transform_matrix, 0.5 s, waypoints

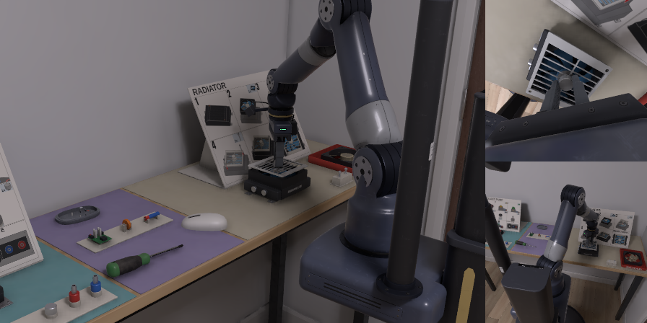R 463 -204 90, -1 0 -100, 66 -75 0, 25. Base. Camera -453 1210 692, 56 -76 -34, -80 -60 3
matrix: 0.747 0.665 -0.005 0.463 0.665 -0.747 0.001 -0.204 -0.003 -0.004 -1.000 0.090; gripper: 0.025
base: 0.000 0.000 0.000

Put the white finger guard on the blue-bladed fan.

matrix: 0.750 0.661 -0.005 0.462 0.661 -0.750 0.001 -0.204 -0.003 -0.004 -1.000 0.085; gripper: 0.019
